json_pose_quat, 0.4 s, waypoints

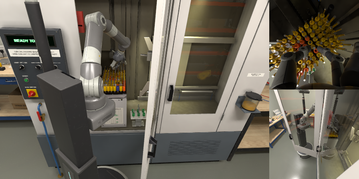R 617 363 1136, 2 41 -91, 100 7 6, 18, tips 0 -22 176, 30 125 157, 0 20 178, -30 123 159. Base. Camera -384 -620 1717, 69 52 -51, 61 -79 3
{"arm": {"position": [0.617, 0.363, 1.136], "rotation": [0.133, -0.662, -0.720, -0.163], "gripper": 0.018, "thumb": [0.000, -0.022, 0.176], "index": [0.030, 0.125, 0.157], "middle": [0.000, 0.020, 0.178], "ring": [-0.030, 0.123, 0.159]}, "base": [0.000, 0.000, 0.000]}

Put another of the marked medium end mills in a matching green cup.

{"arm": {"position": [0.617, 0.363, 1.111], "rotation": [0.133, -0.662, -0.719, -0.165], "thumb": [0.000, -0.021, 0.176], "middle": [0.000, 0.019, 0.178], "ring": [-0.030, 0.125, 0.156]}, "base": [0.000, 0.000, -0.001]}
